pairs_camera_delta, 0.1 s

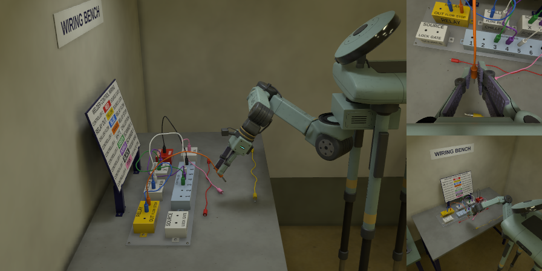R 65 120 1675, -55 79 28, -10 -39 91, 14. Base. Camera 877, -3 -93 -37

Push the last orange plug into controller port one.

position x=-48 y=+2 z=-7 rotation rx=-2.5 ry=-4.6 rz=+13.1 grip=-14 | base forward=+0 left=+0 turn_left=+0.0
